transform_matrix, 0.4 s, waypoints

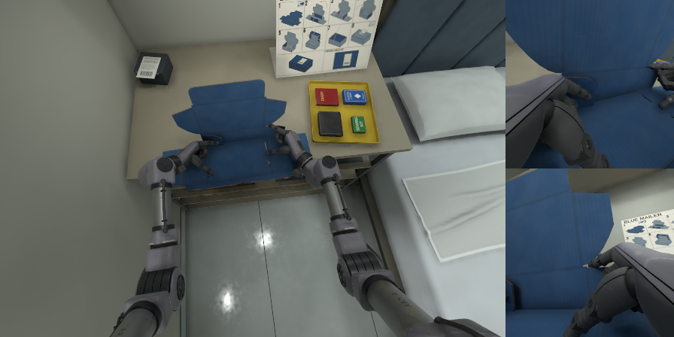R 603 -131 843, 46 76 -45, 82 -17 55, 66, tips 18 -6 124, 26 107 124, 5 44 74, -11 40 66, -27 37 60. L 567 88 830, -9 -70 -70, -98 20 -7, 72, tips 15 12 123, 26 -105 124, 5 -44 74, -11 -40 66, -27 -37 60. Base. Head -9 69. Camera 215 -8 1576, 36 -5 -93, -15 -99 0
right matrix: -0.346 0.816 0.463 0.603 0.624 -0.168 0.763 -0.131 0.700 0.553 -0.451 0.843; gripper: 0.066; thumb: 0.018 -0.006 0.124; index: 0.026 0.107 0.124; middle: 0.005 0.044 0.074; ring: -0.011 0.040 0.066; little: -0.027 0.037 0.060
left matrix: -0.185 -0.978 -0.092 0.567 -0.683 0.195 -0.704 0.088 0.707 -0.068 -0.704 0.830; gripper: 0.072; thumb: 0.015 0.012 0.123; index: 0.026 -0.105 0.124; middle: 0.005 -0.044 0.074; ring: -0.011 -0.040 0.066; little: -0.027 -0.037 0.060
base: 0.000 0.000 0.000
head: -0.150 1.200

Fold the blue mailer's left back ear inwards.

right matrix: -0.372 0.799 0.473 0.601 0.640 -0.149 0.754 -0.131 0.673 0.583 -0.456 0.839; gripper: 0.075; thumb: 0.001 -0.014 0.119; index: 0.027 0.112 0.121; little: -0.026 0.037 0.060
left matrix: -0.136 -0.980 -0.142 0.549 -0.712 0.196 -0.674 0.113 0.689 0.010 -0.724 0.835; thumb: 0.015 0.012 0.124; index: 0.027 -0.107 0.124; middle: 0.005 -0.043 0.075
head: -0.149 1.200
